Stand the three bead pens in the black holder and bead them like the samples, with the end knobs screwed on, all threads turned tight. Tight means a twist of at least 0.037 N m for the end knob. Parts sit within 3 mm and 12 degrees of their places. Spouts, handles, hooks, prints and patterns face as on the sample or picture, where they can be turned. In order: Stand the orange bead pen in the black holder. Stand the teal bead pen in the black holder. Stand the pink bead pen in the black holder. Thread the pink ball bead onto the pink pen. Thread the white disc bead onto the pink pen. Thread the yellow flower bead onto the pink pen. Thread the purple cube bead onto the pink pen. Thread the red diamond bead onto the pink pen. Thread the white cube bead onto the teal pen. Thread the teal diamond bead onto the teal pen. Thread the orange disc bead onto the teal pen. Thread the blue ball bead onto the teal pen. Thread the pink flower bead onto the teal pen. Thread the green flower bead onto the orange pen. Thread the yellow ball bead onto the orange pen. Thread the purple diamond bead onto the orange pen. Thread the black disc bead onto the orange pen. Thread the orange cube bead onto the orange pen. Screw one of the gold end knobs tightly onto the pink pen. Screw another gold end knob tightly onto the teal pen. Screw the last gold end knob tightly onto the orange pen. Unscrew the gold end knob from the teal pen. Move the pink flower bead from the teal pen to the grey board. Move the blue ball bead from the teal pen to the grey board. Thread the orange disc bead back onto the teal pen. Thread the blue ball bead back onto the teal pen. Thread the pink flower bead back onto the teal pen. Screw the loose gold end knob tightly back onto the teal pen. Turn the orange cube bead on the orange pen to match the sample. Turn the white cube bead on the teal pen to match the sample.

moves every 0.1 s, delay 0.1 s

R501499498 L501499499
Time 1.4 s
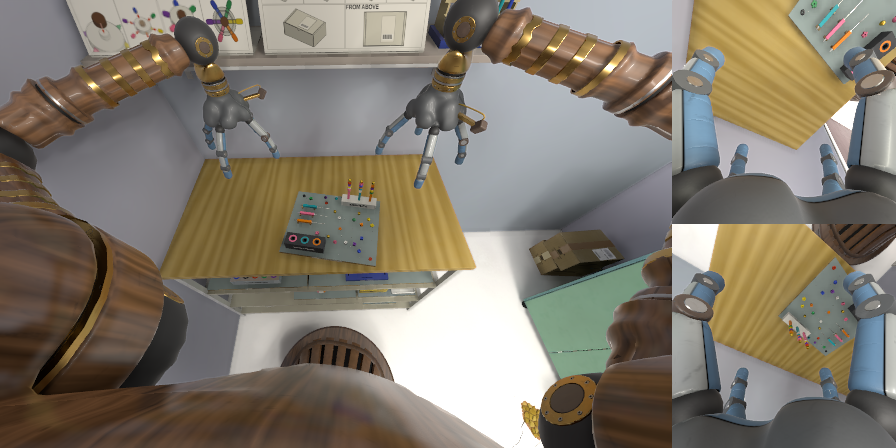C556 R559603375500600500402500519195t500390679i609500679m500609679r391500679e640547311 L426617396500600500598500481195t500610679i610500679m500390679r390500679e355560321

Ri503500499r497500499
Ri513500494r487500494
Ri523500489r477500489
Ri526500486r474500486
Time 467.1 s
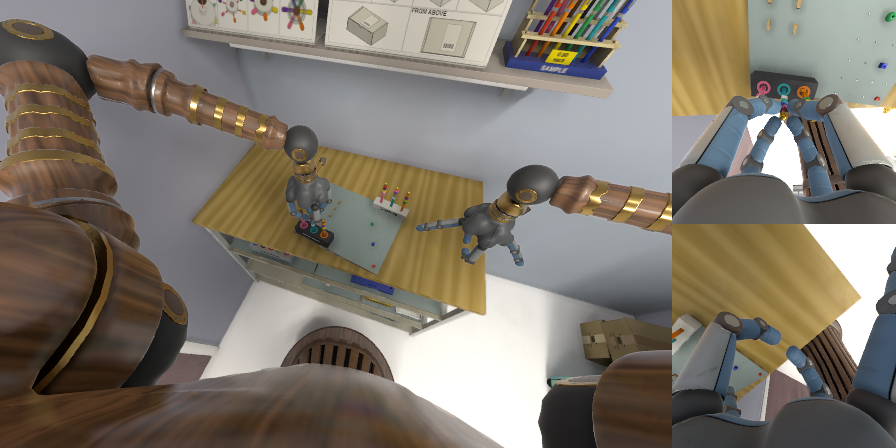C556 R602655329500600500461500408018t500481663i646500657m500519663r354500658e671554258 L480653358500600500594500534019t500520678i519500679m500481679r481500679e386539347

hold
Lm500501500r501500500
Lt500496501i496500501m500505500r505500500
hold
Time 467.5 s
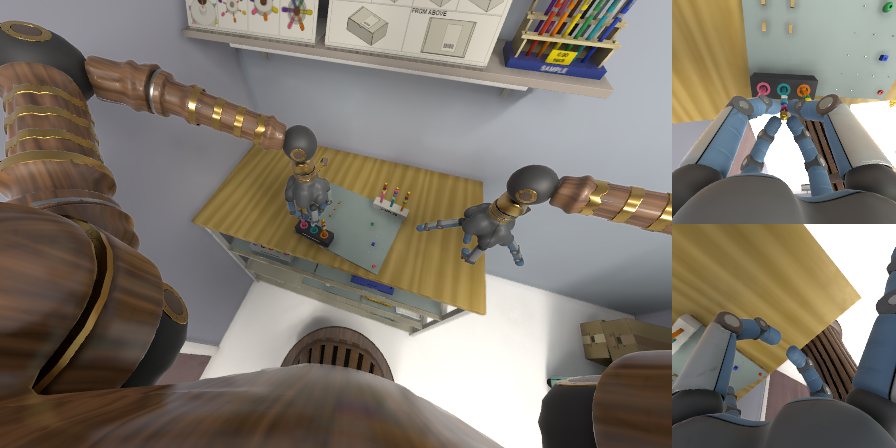C556 R602655329500600500461500408018t500481663i646500657m500519663r354500658e672554258 L480653359500600500594500534018t500519679i519500679m500482679r482500679e386539347

Lt500495500i495500500m500505500r506500500
Lt500498499i498500499m500502499r502500499
Lt500496498i493500497m500506497r506500497
Lt500493496i488500494m500511494r511500494
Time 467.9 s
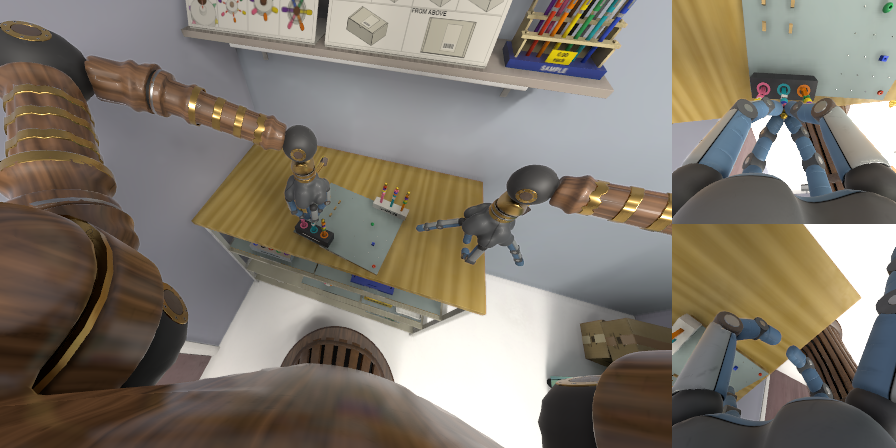C556 R602655329500600500461500408018t500481663i646500657m500519663r354500658e672554258 L480653359500600500594500534010t500515679i515500679m500486679r486500679e386539347

Lt500490495i485500492m500514492r514500492
Lr514500492
L499499499501488500500e503498501
L499499499501469500500
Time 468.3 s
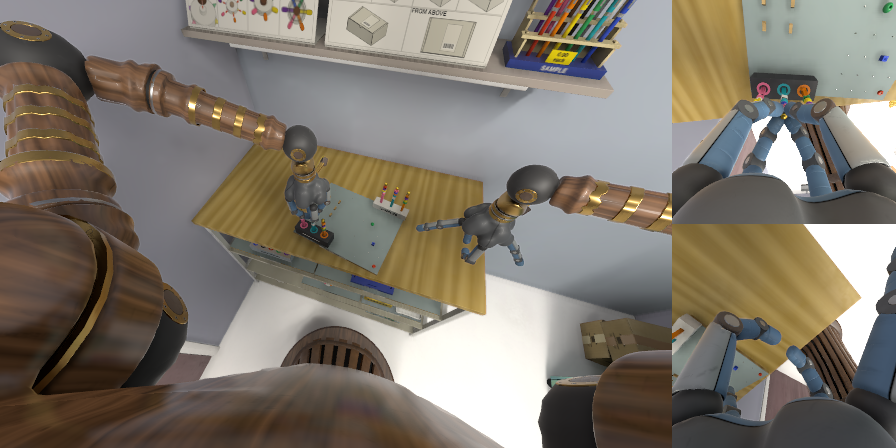C556 R602655329500600500460500408018t500481663i646500657m500519663r354500658e672554258 L480653359500600500591500541007t500514678i514500679m500487678r487500678e386538347

L500500499500458500500e502504502
L500500499500455500500
L499500499500455500500e500503501
L499500499500455500500i486497492m497512493r512503493
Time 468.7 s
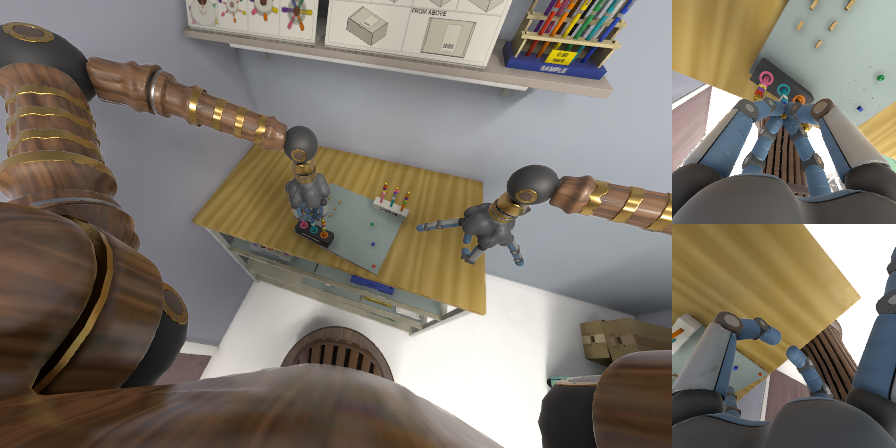C556 R602655329500600500460500408018t500481663i646500657m500519663r354500658e671554258 L480653359500600500546500589006t500513678i514502679m502487678r488498678e386539347

L499500499500455500500e500504501
L499500499500455500500
L499499499501455500500e499504501
L499499499501455500500
